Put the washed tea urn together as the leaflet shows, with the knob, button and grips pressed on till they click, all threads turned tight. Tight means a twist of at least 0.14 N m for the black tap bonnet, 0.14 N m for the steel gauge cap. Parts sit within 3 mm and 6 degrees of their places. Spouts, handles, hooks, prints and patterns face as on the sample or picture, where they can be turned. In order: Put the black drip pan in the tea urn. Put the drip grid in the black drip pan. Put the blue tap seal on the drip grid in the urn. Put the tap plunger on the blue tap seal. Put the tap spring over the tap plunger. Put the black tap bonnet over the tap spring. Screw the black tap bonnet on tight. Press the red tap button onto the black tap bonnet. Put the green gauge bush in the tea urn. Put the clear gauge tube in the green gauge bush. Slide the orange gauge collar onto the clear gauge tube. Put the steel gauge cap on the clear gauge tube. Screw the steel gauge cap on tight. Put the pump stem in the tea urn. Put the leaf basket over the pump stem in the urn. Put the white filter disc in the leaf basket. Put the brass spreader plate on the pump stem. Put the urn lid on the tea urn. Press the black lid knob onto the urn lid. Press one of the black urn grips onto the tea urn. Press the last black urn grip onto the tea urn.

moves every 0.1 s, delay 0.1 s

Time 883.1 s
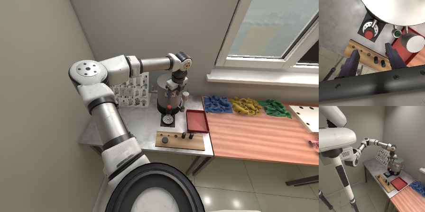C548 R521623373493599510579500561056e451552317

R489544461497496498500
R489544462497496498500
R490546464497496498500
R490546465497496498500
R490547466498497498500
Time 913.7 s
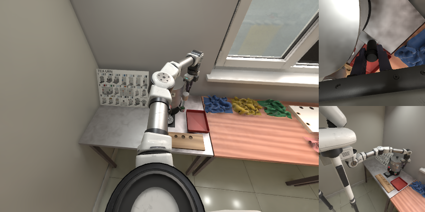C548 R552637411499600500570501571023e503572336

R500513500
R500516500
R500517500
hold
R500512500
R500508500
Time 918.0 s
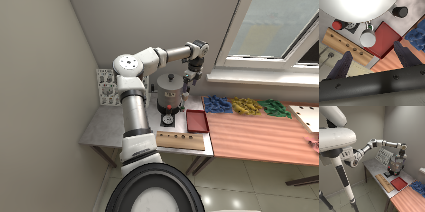C548 R546615387499600500570500571090e477553329

done
